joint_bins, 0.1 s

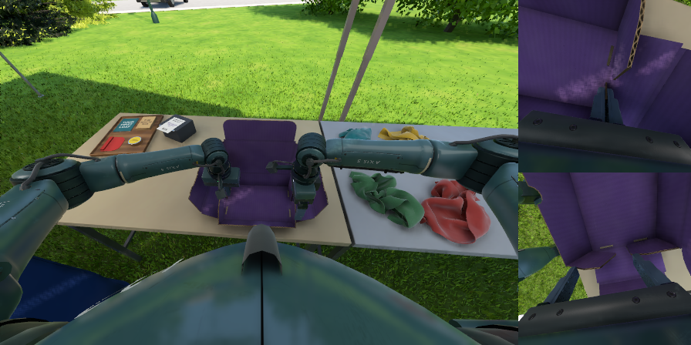R joints 78 36 -95 110 -103 82 -13, 395 -112 88, -1 0 -100, 100 -2 -1, 95. L joints 66 33 -87 95 -115 79 -118, 464 122 36, 9 -1 -100, 5 100 0, 2. Torso joints 406. Base. Head 1 49. Camera 106 1 551, 66 1 -75, 1 -100 0

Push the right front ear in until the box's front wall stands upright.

128 125 129 120 130 128 123 177 128 128 128 128 128 128 128 7 128 128 128 128 128 128
